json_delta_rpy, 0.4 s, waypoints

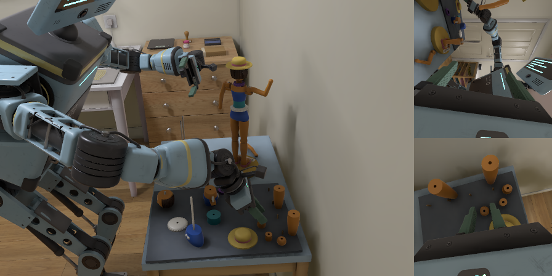R 679 -276 54, 56 4 -83, 6 -100 0, 31. L 442 271 243, -12 -99 -6, -22 -4 97, 110. Base. Camera 595 -1066 741, -6 87 -49, 100 4 -5

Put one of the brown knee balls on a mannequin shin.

{"right": {"position": {"x": 0.8, "y": 0.2, "z": -9.5}, "rotation": {"roll": -0.1, "pitch": 0.4, "yaw": -0.1}, "grip": 0.33}, "left": {"position": {"x": 0.0, "y": -0.1, "z": -0.3}}}
